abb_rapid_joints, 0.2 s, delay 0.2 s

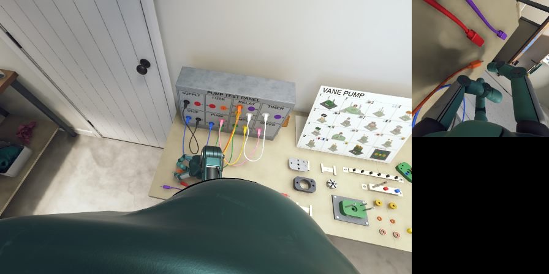R joints -18 1 88 10 -87 -82, 345 222 884, -12 76 -64, -10 63 77, 35, tips 0 29 107, 21 12 152, -21 12 152. Torso joints 836. Base. Head 18 61. Camera 93 21 1713, 47 15 -87, 32 -95 0
MoveAbsJ [-17.7,0.6,87.7,10.1,-86.6,-81.7], vmax, fine, tool0;
g_MoveTo 35.0;
Set_thumb [0.0,29.3,106.6];
Set_index [20.8,12.0,152.2];
Set_middle [-20.8,12.0,152.5];
Set_torso [835.7];
Set_base [0.0,0.0,0.0];
Set_head [18.4,60.5];

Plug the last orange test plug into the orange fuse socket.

MoveAbsJ [-17.8,0.9,85.3,9.6,-84.5,-81.4], vmax, fine, tool0;
g_MoveTo 34.4;
Set_thumb [0.0,29.1,105.7];
Set_index [20.9,11.6,152.2];
Set_middle [-20.3,11.5,152.0];
Set_head [18.3,60.5];
